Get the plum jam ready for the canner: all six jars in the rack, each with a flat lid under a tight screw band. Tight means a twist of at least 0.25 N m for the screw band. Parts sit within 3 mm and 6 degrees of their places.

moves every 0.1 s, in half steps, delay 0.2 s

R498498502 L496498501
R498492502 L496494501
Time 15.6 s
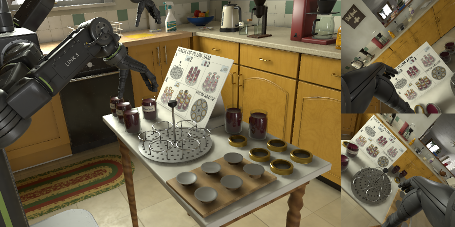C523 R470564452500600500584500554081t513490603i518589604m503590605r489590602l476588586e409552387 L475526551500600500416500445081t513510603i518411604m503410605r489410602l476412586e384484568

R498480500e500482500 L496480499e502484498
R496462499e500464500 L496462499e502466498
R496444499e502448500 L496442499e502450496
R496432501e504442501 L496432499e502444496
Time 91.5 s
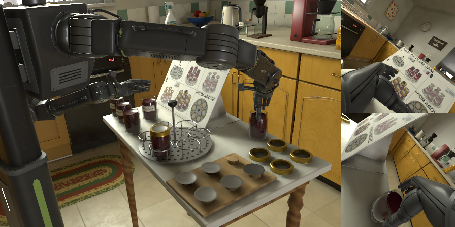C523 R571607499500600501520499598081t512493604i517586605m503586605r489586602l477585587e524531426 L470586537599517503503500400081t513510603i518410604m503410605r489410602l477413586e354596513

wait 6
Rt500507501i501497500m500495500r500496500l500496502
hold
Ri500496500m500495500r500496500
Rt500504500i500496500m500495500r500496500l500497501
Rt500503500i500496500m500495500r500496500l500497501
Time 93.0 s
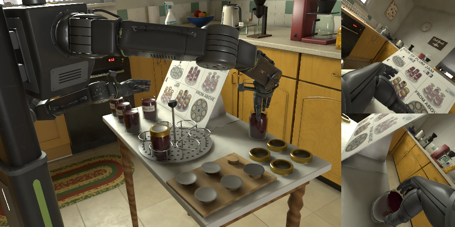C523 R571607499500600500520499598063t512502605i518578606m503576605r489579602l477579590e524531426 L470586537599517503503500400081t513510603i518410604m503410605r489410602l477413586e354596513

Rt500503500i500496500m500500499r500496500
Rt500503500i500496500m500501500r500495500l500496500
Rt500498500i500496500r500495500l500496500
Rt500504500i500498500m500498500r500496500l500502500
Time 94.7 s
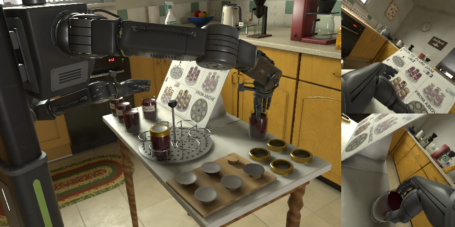C523 R571607499500600500520500598051t513508605i518571605m503572605r490567602l477567592e524531426 L470586537599517503503500400081t513510603i518410604m503410605r489410602l477413586e354596513

R458438506
R431430513
R394424521
R364424530
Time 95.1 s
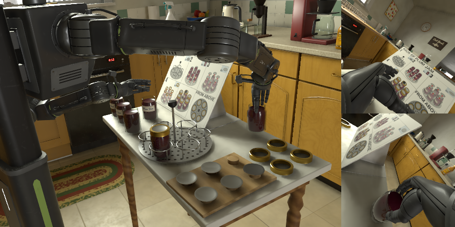C523 R568599500500600500520499598051t513508605i518571605m503572605r490567602l477567592e524526423 L470586537599517503503500400081t513510603i518410604m503410605r489410602l477413586e354596513

R343430538
R334438545t500533492r500496500
R332446553e499470506
R332454559499498502500
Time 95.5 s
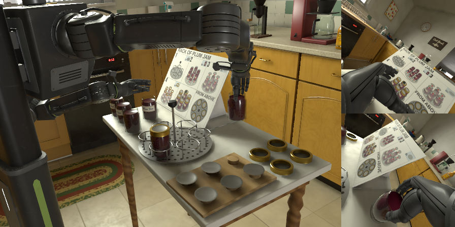C523 R549588504501600500520500598051t513508605i518571605m503572605r490567602l477567592e523519416 L470586537599517503503500400081t513510603i518410604m503410605r489410602l477413586e354596513

R331458565
R333464571
R335468576
R337474581e510482620
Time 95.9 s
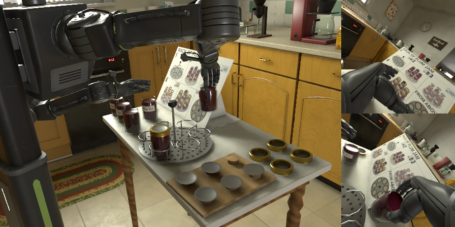C523 R524582513501600500519500598051t513508605i518571605m503572605r489567602l477567592e523515418 L470586537599517503503500400081t513510603i518410604m503410605r489410602l477413586e354596514

R341476587e504482639
R347480590e496486649
R364484584e485490642
R388488571e479492622
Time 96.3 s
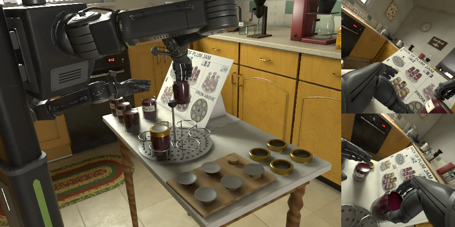C523 R499578525501600499519501598051t513508605i518571605m503572605r489567602l477567592e525512434 L470586537599517503503500400081t513510603i518410604m503410605r489410602l477413586e354596513

R425492546
R459492523
L499498497500500500500
hold
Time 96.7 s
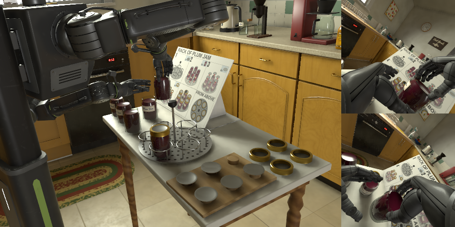C523 R483577536501600499519500598051t513508605i518571605m503572605r489567602l477567592e522511454 L469586537599517503503500400081t513510603i518410604m503410605r489410602l477413586e354596513

hold
hold
hold
hold
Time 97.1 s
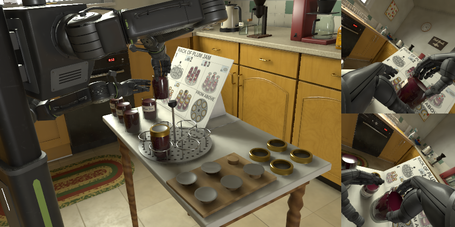C523 R482577537500600500519500598051t513508605i518571605m503572605r489567602l477567592e522510456 L470586537599517503503500400081t513510603i518410604m503410605r489410602l477413586e354596513

hold
L522498499499500502500
L548498501
L572496501
L579498500499500502500
L570498500e575500504
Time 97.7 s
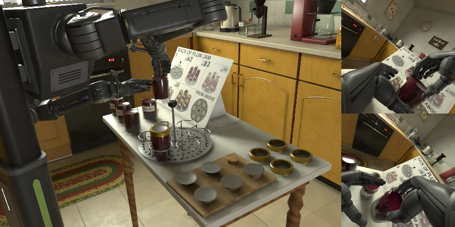C523 R482577536500600500519500598051t513508605i518571605m503572605r489567602l477567592e522510456 L472586537598517503503500400081t513510603i518410604m503410605r489410602l477413586e357597513

L554498497
L531496498
hold
L504498500
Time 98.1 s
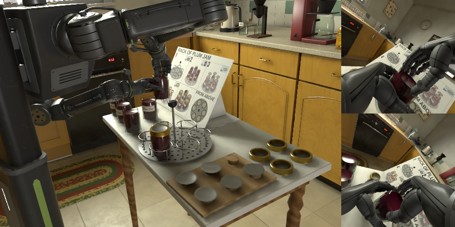C523 R482577536500600500519500598051t513508605i518571605m503572605r489567602l477567592e522510456 L484586537598518503503500400081t513510603i518410604m503410605r489410602l477413586e369597513

hold
hold
hold
hold
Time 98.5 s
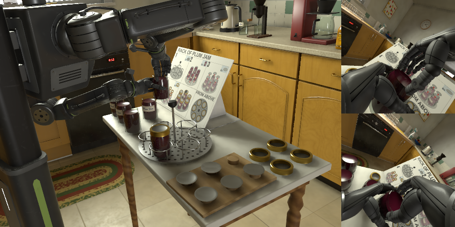C523 R482577536500600500519500598051t513508605i518571605m503572605r489567602l477567592e522510456 L486586537598518503503499400081t513510603i518410604m503410605r489410602l477413586e371597514

Lt500490501i500509501m500506500r500506500l500503502
hold
Lt500491501i500508501m500506500r500506500l500504502
Lt500499500i500506500m500506500r500506500l500504502
Li500506500m500506500r500506500
Li500505500m500506500r500506500
